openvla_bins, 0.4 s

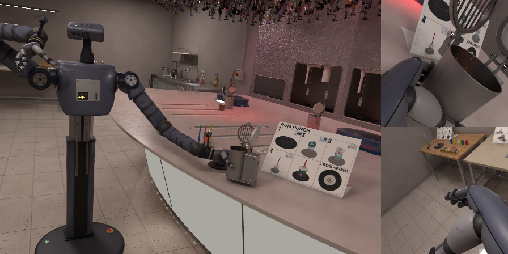R -582 -240 1175, 64 71 -28, -57 20 -80, 96, tips 15 -12 123, 21 106 124, 4 106 125, -13 107 122, -28 104 102. L 236 182 1495, 65 50 -57, -71 15 -68, 80, tips 18 8 124, 20 -87 125, 3 -88 126, -13 -89 122, -29 -88 110. Base. Camera 584, 10 -97 -23

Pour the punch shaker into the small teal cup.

128 128 128 128 128 128 255 128 128 128 128 128 128 128 128 128 128 128 128 128 128 128 126 142 131 128 128 128 174 128 128 128 128 128 128 128 128 128 128 128 128 128 128 128 128 128 128
